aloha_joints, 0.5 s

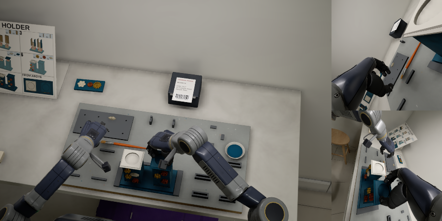R joints 35 88 -70 90 91 -73 -6, 510 -52 186, 1 0 -100, 50 87 0, 42, tips 15 18 124, 24 75 125, 7 75 125, -10 40 66, -21 39 59. L joints 44 52 -65 102 20 -71 10, 600 203 102, 37 27 -89, -89 38 -26, 28, tips 15 -25 124, 24 -68 125, 6 -68 125, -10 -40 66, -21 -39 59. Torso joints 487. Base. Camera -311 -239 1621, 57 12 -81, 18 -98 -2
[0.771, 0.915, -1.137, 1.773, 0.349, -1.234, 0.166, 0.30, 0.015, -0.025, 0.124, 0.024, -0.068, 0.125, 0.006, -0.068, 0.125, -0.010, -0.040, 0.066, -0.021, -0.039, 0.059, 0.610, 1.527, -1.215, 1.572, 1.582, -1.281, -0.100, 0.44, 0.015, 0.018, 0.124, 0.024, 0.075, 0.125, 0.007, 0.075, 0.125, -0.010, 0.040, 0.066, -0.021, 0.039, 0.059, 0.487, 0.000, 0.000, 0.000]

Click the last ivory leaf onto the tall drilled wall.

[0.453, 1.119, -0.925, 1.188, 0.523, -1.218, 0.284, 0.29, 0.015, -0.025, 0.124, 0.024, -0.068, 0.125, 0.006, -0.068, 0.125, -0.010, -0.040, 0.066, -0.022, -0.039, 0.059, 0.618, 1.510, -1.228, 1.582, 1.573, -1.272, -0.099, 0.48, 0.019, 0.015, 0.125, 0.024, 0.075, 0.125, 0.007, 0.077, 0.126, -0.010, 0.040, 0.066, -0.021, 0.039, 0.059, 0.487, 0.000, 0.000, 0.000]
